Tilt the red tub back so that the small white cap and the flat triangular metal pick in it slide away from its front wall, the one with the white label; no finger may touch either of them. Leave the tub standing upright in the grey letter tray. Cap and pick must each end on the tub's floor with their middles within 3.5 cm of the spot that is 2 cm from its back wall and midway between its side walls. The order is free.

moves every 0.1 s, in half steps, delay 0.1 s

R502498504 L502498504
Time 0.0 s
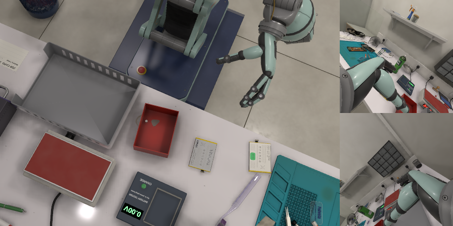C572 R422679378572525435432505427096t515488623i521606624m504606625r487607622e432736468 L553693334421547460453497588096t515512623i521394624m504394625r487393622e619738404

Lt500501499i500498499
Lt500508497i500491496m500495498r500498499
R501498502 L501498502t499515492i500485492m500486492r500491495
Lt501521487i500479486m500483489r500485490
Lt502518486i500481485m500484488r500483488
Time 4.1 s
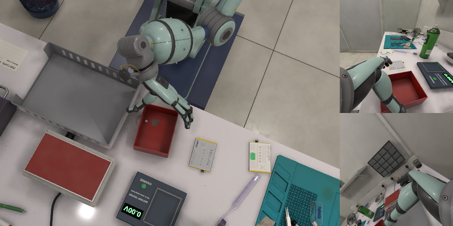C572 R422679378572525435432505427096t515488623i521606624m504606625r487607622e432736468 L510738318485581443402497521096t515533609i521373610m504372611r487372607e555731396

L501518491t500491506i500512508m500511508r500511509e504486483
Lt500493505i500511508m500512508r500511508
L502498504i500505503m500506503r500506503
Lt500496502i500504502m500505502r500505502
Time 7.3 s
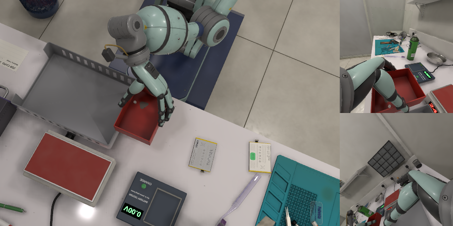C572 R422679378572525435432505427096t515488623i521606624m504606625r487607622e432736468 L497716322472582450411498546096t515510624i521399625m504399625r488398622e548722391

L452498525503540497500e523482471
L452498525504540498500e524478470
L454498524502538499500t498473503i500511502r500504501e518480475
L452500525502538499500e507486486
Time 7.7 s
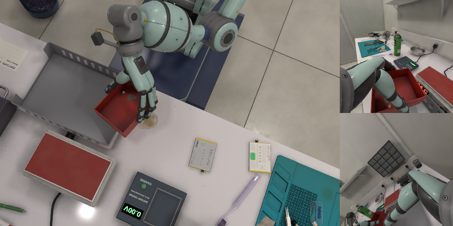C572 R422679378572525435432505427096t515488623i521606624m504606625r487607622e432736468 L488715326462583460425498566096t515510624i521399625m504399625r488398622e552720387

L451498523504540498500
L451496523503540497500
L449498524501540497500
L449498524502538499500t500474504i500510503e497484488
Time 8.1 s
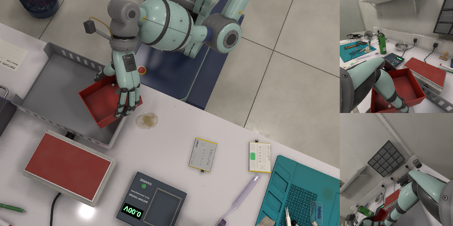C572 R422679378572525435432505427096t515488623i521606624m504606625r487607622e432736468 L477716331454585473447498585096t514510623i521399625m504399625r488398622e554718385

L450498525502538499500e504476479
L453496522502538499500e499476483
L458498520501534497500
L464496517502530499500
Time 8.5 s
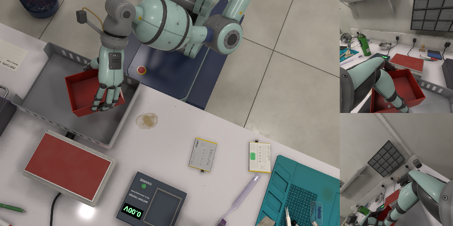C572 R422679378572525435432505427096t515488623i521606624m504606625r487607622e432736468 L466716336450586488472497596096t514511623i522398626m504399625r488398622e554715383

L472498516502522499500
L480498510502516499500
Lt501473504i499510502r499503501
hold
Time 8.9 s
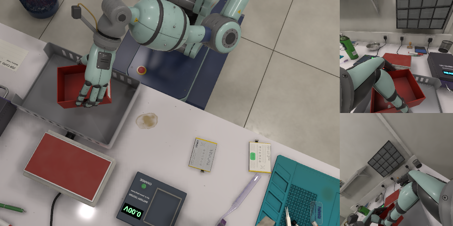C572 R422679378572525435432505427096t515488623i521606624m504606625r487607622e432736468 L459716339450587498490496599096t514511623i522398626m504399625r488398622e552714383

hold
L500518500502498499500
L498540496503496497500
L498548496503496497500
